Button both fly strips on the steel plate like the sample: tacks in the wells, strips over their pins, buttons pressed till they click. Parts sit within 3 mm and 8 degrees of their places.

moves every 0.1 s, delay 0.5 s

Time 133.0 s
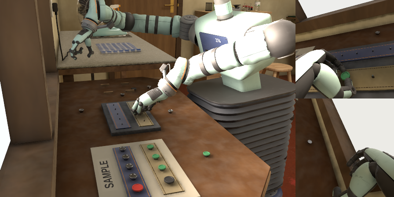C520 R436561532499600500435499424034t512508593i513571594m506536562e474533618 L493594474468587538576500564007t515475590i515449592m505462554e582527434

hold
hold
L500499501
hold
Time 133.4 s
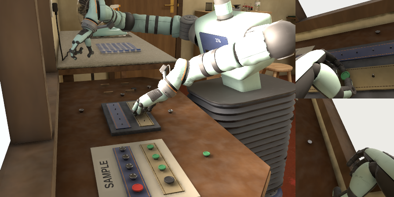C520 R436561532499600500435499424034t512508593i513571594m506536562e474534618 L493595474468587538576500564007t515475590i515449592m505462554e581527434

hold
Lt500498499i501503498
L501498501t500499500i500501500
Lt500501500i500499500
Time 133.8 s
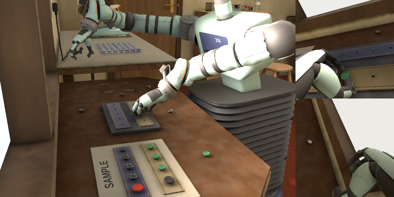C520 R436561532499600500435499424034t512508593i513571594m506536562e474533618 L493595474468587538576500564007t515475590i515449592m505462554e581527434

Lt500502500i500499500
Lt500502500i500498500
Lt500503500i500498500
hold
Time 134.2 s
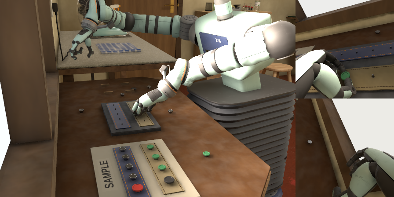C520 R436561532499600500435499424034t512508593i513571594m506536562e474534618 L493595474468587538576500564007t515475590i515449592m505462554e581527434

Lt499500500i500497500m500501503
Lm500500505
L501496501m500500505
L501493501m500500505
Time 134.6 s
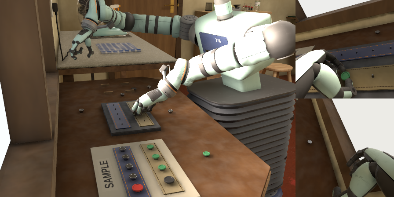C520 R436561532499600500435499424034t512508593i513571594m506536562e474534618 L493595474468587538576500564010t515477590i515447592m505462554e581527434

L500490500
L500490500499500500500e499492501
L501493501496500496500m500500501
L501496501492500493500
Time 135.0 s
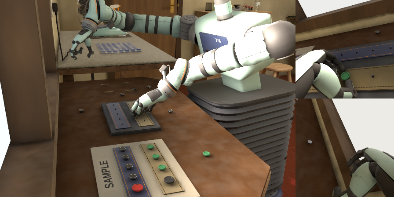C520 R436561532499600500435499424034t512508593i513571594m506536562e474534618 L493595474468587538576500564012t514478590i515444592m505463558e581527434

L500497501489500492500
L500498502489500491500
L501498502489500491500
L501498501489500491500
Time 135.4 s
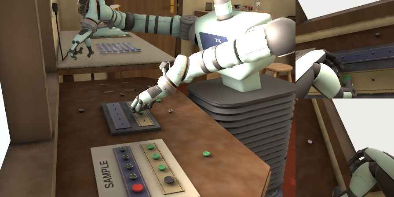C520 R436561532499600500435499424034t512508593i513571594m506536562e474534618 L493592474468587538577500564012t514478590i515443592m505463561e582525434

L500498501489500491500
L500498501489500491500
L500500501490500491500
L500501502490500492500
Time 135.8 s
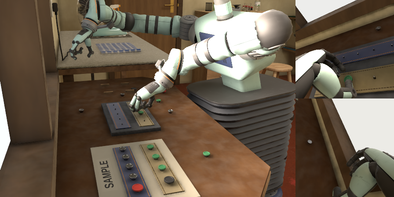C520 R436561532499600500435499424034t512508593i513571594m506536562e474534618 L493591474479595525576500564012t514478590i515443592m505463562e576521437

hold
L501499501498500499500
hold
L501499500
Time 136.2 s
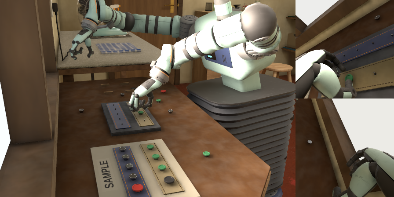C520 R436561532499600500435499424034t512508593i513571594m506536562e474534618 L493591474493599509577500564012t514478590i515443592m505463562e568517441

hold
hold
Lt500495500i500506499
hold
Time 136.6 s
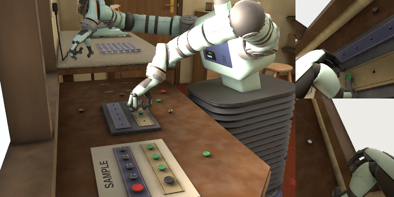C520 R436561532499600500435499424034t512508593i513571594m506536562e474534618 L493592474500600500577500564012t514478590i515443592m505463562e563515444

Li500505500
Li501505500
hold
Lt500499500
Lt501498500
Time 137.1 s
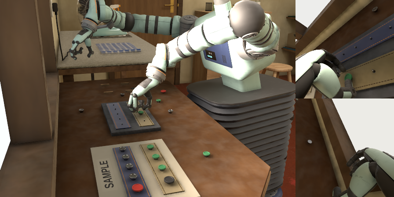C520 R436561532499600500435499424034t512508593i513571594m506536562e474534618 L493592474500600500577500564006t514474590i515447591m505463562e563516444

Lt501497500
Lt501500500i500501500
Lt500498499i500504499m500500499
L501500500t499500500i499500500m500500501e496499503
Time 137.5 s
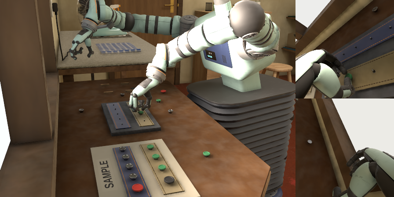C520 R436561532499600500435499424034t512508593i513571594m506536562e474534618 L493592474500600500577500564002t514472590i516452591m505463562e563516444

L501502500t500497499i500502499m500500499
L501505501t500498501i500498501m500500501
L501508501
L501511500
L501514500t500502502
L501516500
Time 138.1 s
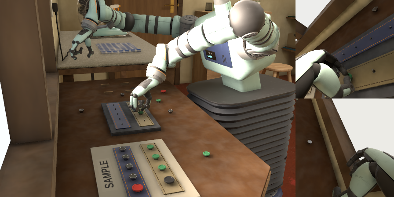C520 R436561532499600500435499424034t512508593i513571594m506536562e474534618 L493593473500600500577500564000t515470590i516454591m505463562e562515444

L501515499t500501502i499499502m500500499
L501510499t501500502i500501502m500500497
L501502499t501500502
L501498499m500500497
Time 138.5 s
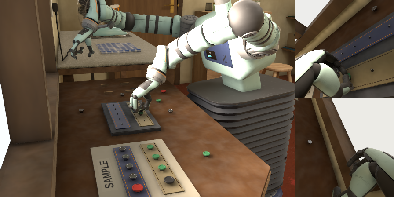C520 R436560532499600499435499424034t512508593i513571594m506536562e474534618 L493594474499600500577501564000t515467589i516454589m505463562e562516444

L502497500m500500497
R503496501500500500500
Lt500498500i500501500m500500497
Lt500499500i500501500
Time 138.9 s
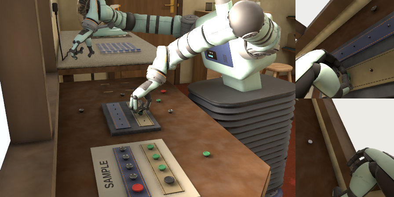C520 R436561532499600500435499424034t512508593i513571594m506536562e474534618 L493594474499600500577501564000t514467587i516454588m506463561e561516444

Lt500502502i499497502m500500505
hold
L503495497t500508501i499491501m500500503
L507489491t499515501i498485501m500500502
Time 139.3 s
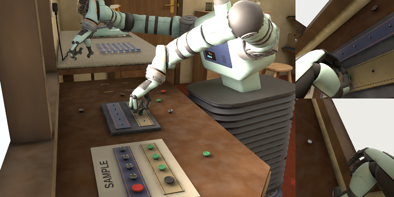C520 R436561532500600500435500424034t512508593i513571594m506536562e474534618 L493593473500600500577500564000t515467589i516455590m506463558e562516444

L513486484500499500500t499512500i498489500
L518488478t499506500i499495500
L523492471
L527495465
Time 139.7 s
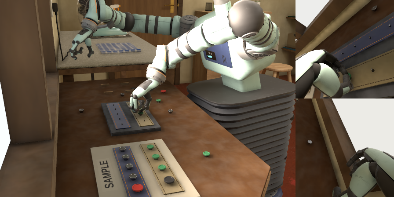C520 R436560532500600500435500424034t512508593i513571594m506536562e474534618 L493593474500600500577500564000t515467590i516454591m506463560e562515444

L529497462
L529499462
L529499462e542504494
L529499463e539502498
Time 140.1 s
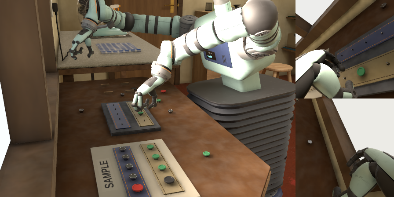C520 R436560532500600500435500424034t512508593i513571594m506536562e474534618 L498589467500600500576500565015t514480591i514441592m506464562e571514441

L528498463
L528499462
L529500462
L529501463
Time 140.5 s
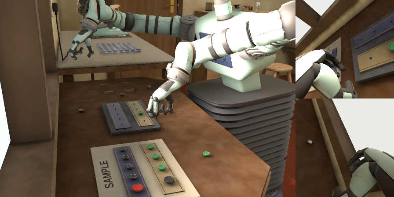C520 R436560532500600500435500424034t512508593i513571594m506536562e474534618 L510588451500600500576500565015t514479591i514441592m506463562e591516435

L527504466
L522506471
R500499501 L517506478
L512504485
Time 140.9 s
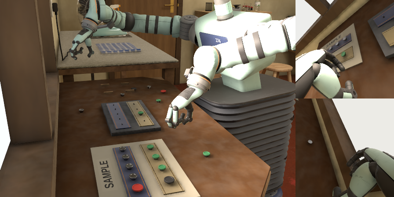C520 R436560532500600500435500424034t512508593i513571594m506536562e474534618 L523588434500600500576500565015t514479591i514441592m506463562e610518435

L507502492
hold
hold
hold
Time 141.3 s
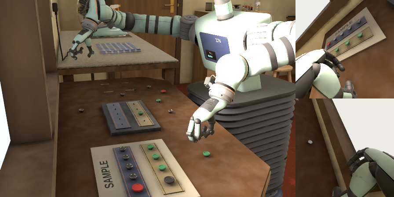C520 R436560532500600500435500424034t512508593i513571594m506536562e474534618 L534590419500600500576500565015t514479591i514441592m506463562e623520437

hold
hold
L500498502
hold
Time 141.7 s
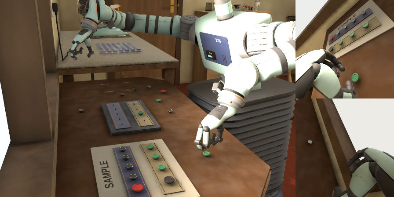C520 R436561531500600500435500424034t512508593i513571594m506536562e474534618 L538592414500600500576500565015t514479591i514441592m506463562e625520438

hold
L500499501
L499505503
L498511504500501500500
L498511503
L499509502
L500506502
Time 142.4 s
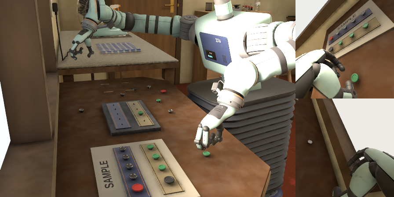C520 R436561531500600500435500424034t512508593i513571594m506536562e474534618 L538592414500600500576500565015t514479591i514441592m506463562e625520438

L501502502
L501500501
hold
hold
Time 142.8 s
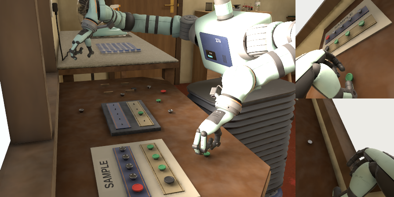C520 R436561531500600500435500424034t512508593i513571594m506536562e474534618 L537596415500600500577500564015t514479591i514441592m506463562e622520437

hold
Lt501495500i501505500
hold
Li501505500
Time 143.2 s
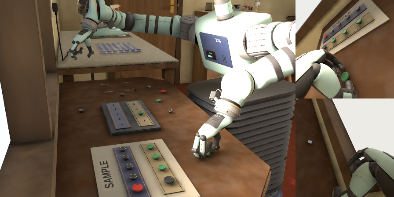C520 R436561531500600500435500424034t512508593i513571594m506536562e474534618 L537599415500600500577500564015t514479591i514441592m506463562e621521437

Li500505500
Li500505500
Lt500502499i500501499
Lt500499498i501502498m500500498
Lt500498498m500500497
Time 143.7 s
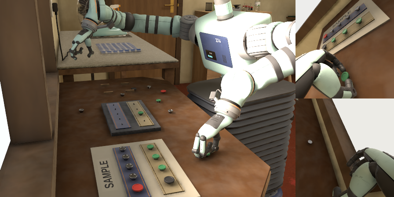C520 R436561531500600500435500424034t512508593i513571594m506536562e474534618 L537599415500600500577500564009t514476591i515446592m506463562e621521437

L501496501t500496499i500503499
L501492501m500500497
L500487502
L500484502i501504499m500500497
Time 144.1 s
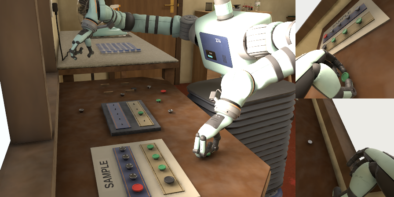C520 R436561531500600500435500424034t512508593i513571594m506536562e474534618 L537599415500600500577500564008t515476590i515448592m506463562e621521437

L497482506t501497499
L491482516m500500497
L484484526
L478488535
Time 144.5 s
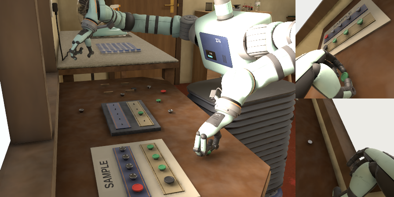C520 R436561531500600500435500424034t512508593i513571594m506536562e474534618 L537597415500600500577500564006t514475590i515449591m506463558e622521437

L474492541
L473495543e461493494
L474497543e457492496
L473497543e454493498
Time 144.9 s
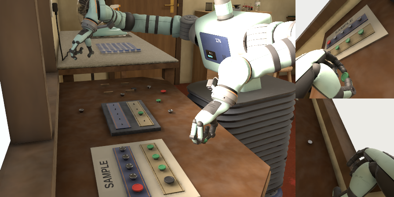C520 R436561531500600500435500424034t512508593i513571594m506536562e474534618 L534590420500600500577500564006t515475590i515449592m506463555e623520437

L473499543e451493501
L473499543
L474498543
L474498543
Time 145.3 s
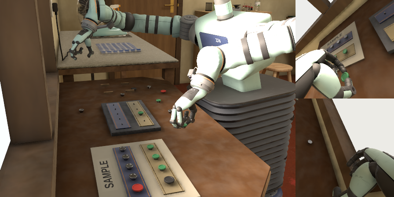C520 R436561531500600500435500424034t512508593i513571594m506536562e474533618 L521587439500600500577500564006t515475590i515449592m506463554e606517434

L473498543
L473498543e450495521
L476499540e455496523
L480501534e462500522
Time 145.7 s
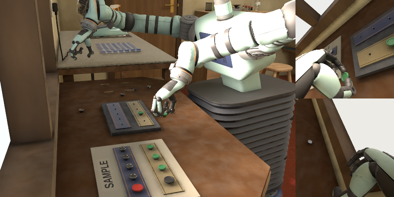C520 R436561531500600500435500424034t512508593i513571594m506536562e474534618 L510588455501600500576500564006t515475590i515449592m506463554e591515435

L485503526e471502518
L489503518
L494501511
hold
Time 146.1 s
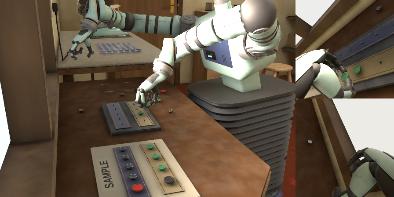C520 R436561532500600500435500424034t512508593i513571594m506536562e474533618 L498588474501600500577500564006t515475590i515449592m506463554e569512442

hold
hold
L501499500
hold
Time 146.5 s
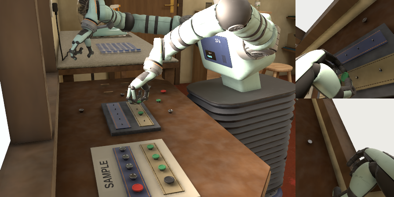C520 R436561532500600500435500424034t512508593i513571594m506536562e474534618 L491589484501600500577500564006t515475590i515449592m506463554e556512450

L501499499
L502499499
hold
hold
L501499500
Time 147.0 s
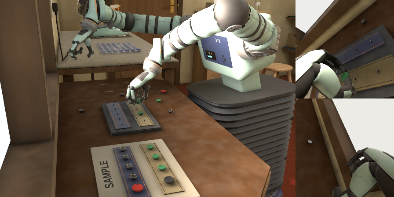C520 R436561532500600500435500424034t512508593i513571594m506536562e474534618 L491590485500600500577500564006t515475590i515449592m506463554e555512451

hold
L499504502
L497508504500499500500
L498507503
L500504501
L501502501
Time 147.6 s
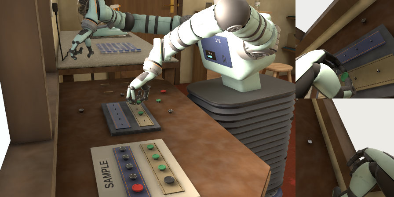C520 R436561532500600500435500424034t512508593i513571594m506536562e474534618 L491590485500600500577500564006t515475590i515449592m506463554e555512451

L501502501
L501502500
L501501500
hold
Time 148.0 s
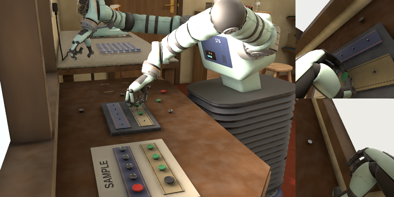C520 R436561532500600500435500424034t512508593i513571594m506536562e474534618 L490593485501600500576500565006t515475590i515449592m506463554e553514452

hold
hold
hold
Lt500498500i500502499
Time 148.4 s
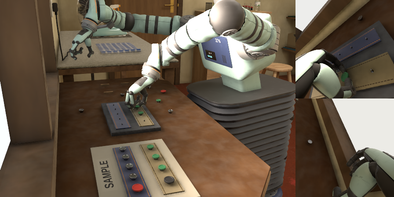C520 R436561532500600500435500424034t512508593i513571594m506536562e474534618 L490594486500600500576500565006t515475590i515449592m506463554e552515452

Lt500499500i500501500
Lt500501500i500499500
Lt500502500i500498500
Lt500503500i500498500
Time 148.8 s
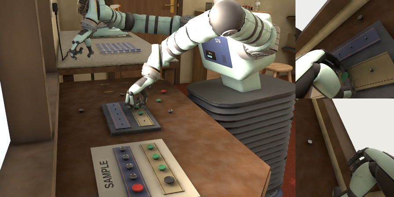C520 R436561532500600500435500424034t512508593i513571594m506536562e474534618 L490595486500600500576500565006t515475590i515449592m506463554e552515452

Lt500503500i500498500
Li500497500m500500501
Lt499499500i499497500m500500504
L501497500m500500505
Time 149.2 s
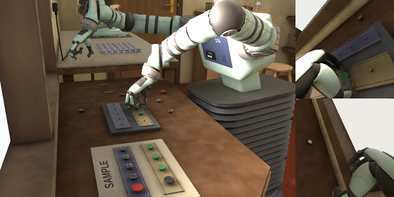C520 R436561532500600500435500424034t512508593i513571594m506536562e474534618 L490595486500600500576500565007t515475591i515448592m506463554e552515452

L501495500m500500505
L502494501m500500504
L502493501
L502493500
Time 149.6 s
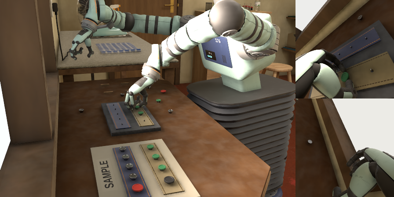C520 R436561532500600500435500424034t512508593i513571594m506536562e474534618 L490595486500600500576500565012t515479590i515445592m506463555e552515452

hold
hold
Lm500500501
hold
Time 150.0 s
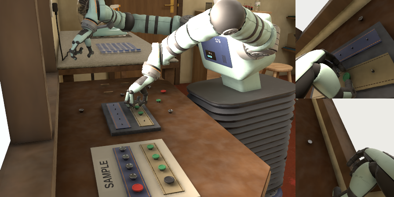C520 R436561532500600500435500424034t512508593i513571594m506536562e474534618 L490593486500600500576500565011t514477590i514444592m506464561e553514452

Lt501495500i501505500
hold
Li500505500
Lt500498500i500505500
hold
Lt500499500
Lt500498500
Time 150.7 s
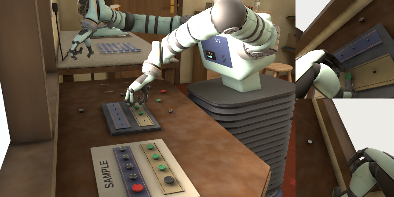C520 R436561532500600500435500424034t512508593i513571594m506536562e474534618 L490592485500600500576500565009t514476590i515445592m506464562e553514451

Lt500497500
Lt500500499i501503499
Lt500498498i501505498m500500498
L501500500t500500499i500501500m499500500
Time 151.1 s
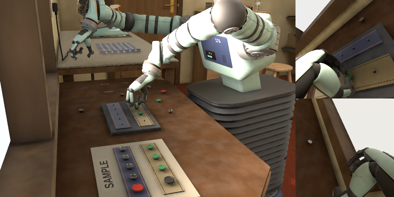C520 R436561532500600500435500424034t512508593i513571594m506536562e474534618 L490592485500600500576500565002t515472591i515451592m506464562e553514451

L501503500500500501500t500499501i500498501
L501506500m500500501
L501508501
L501512500i499498501
L501515499t500500501
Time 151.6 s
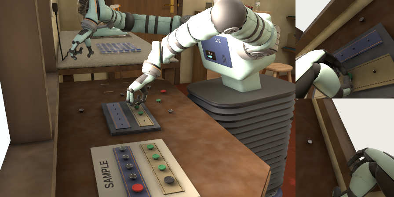C520 R436561532500600500435500424034t512508593i513571594m506536562e474534618 L490592485500600500576500565000t515469589i516455591m505464561e553514451

L501516499t500501501i499499501
Lt501498501i500501501m500500498
L501510499i500502501m500500497
L501501499i500502502
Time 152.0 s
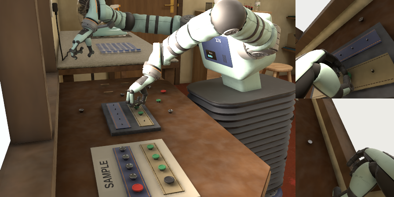C520 R436560532500600500435499424034t512508593i513571594m506536562e474534618 L490593486499600500576501565000t515469589i516454590m505464562e552515451

L501497499m500500497
Lm500500497
L503498501i500500501
Lt500499500m500500497
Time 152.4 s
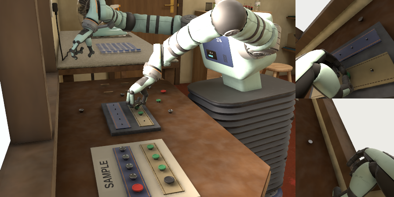C520 R436561532500600500435499424034t512508593i513571594m506536562e474534618 L490594486498600500576501565000t514469587i516453588m506464561e552516451

hold
Lt500499500m500499498
L500498501500501500500t500505502i499495502m500501506
L498492507t499511503i498489502
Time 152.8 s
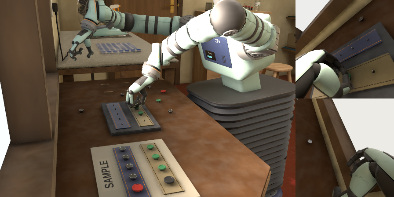C520 R435561532500600500435500424034t512508593i513571594m506536562e474534618 L490593485500600500576500565000t515467589i516456590m506463558e553515451

L496487515500502500500t499513501i498487501m500500506
L493487526500503500500m500500502
L490489534500503500500m500499501
L486493542500503500500t500501500
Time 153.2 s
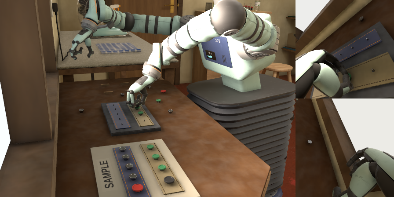C520 R436561532500600500435500424034t512508593i513571594m506536562e474534618 L490593486500600500576500564000t515467589i516455590m506464556e553515451

L484496548500503500500
L484499550500503500500
L484501549500504501500
L486504543501504501500
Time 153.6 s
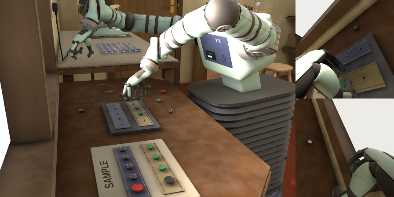C520 R436560532500600500435500424034t512508593i513571594m506536562e474533618 L487589494500600500578500562013t514479590i514442591m506464562e550513455

L490507535501503501500
L493507525501503501500
L495504517
L498501508
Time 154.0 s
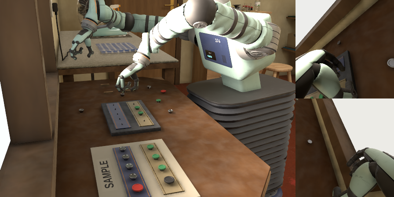C520 R436561532500600500435500424034t512508593i513571594m506536562e474534618 L479588514500600499581500558014t514479591i514442591m506463562e538512470

hold
L501499499500501500500
hold
hold
